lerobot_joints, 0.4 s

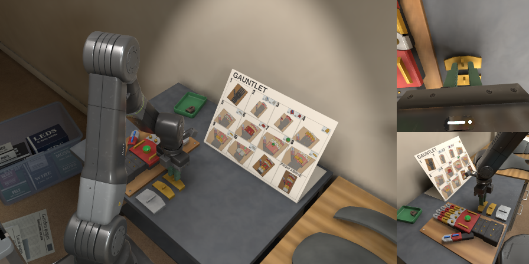R joints -31 38 109 0 33 27, 420 142 31, 0 1 -100, 7 -100 -1, 20. Torso joints 446. Base. Camera -113 -556 1057, 49 53 -69, 73 -68 0
{"j1.pos": -31.1, "j2.pos": 38.0, "j3.pos": 108.8, "j4.pos": 0.5, "j5.pos": 32.9, "j6.pos": 26.7, "grip.pos": 18, "t1.pos": 446.0, "forward.pos": 0.0, "left.pos": 0.0, "turn_left.pos": 0.0}

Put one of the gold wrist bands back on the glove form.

{"j1.pos": -31.7, "j2.pos": 39.2, "j3.pos": 109.3, "j4.pos": -0.7, "j5.pos": 31.7, "j6.pos": 28.8, "grip.pos": 18, "t1.pos": 446.0, "forward.pos": 0.0, "left.pos": 0.0, "turn_left.pos": 0.0}
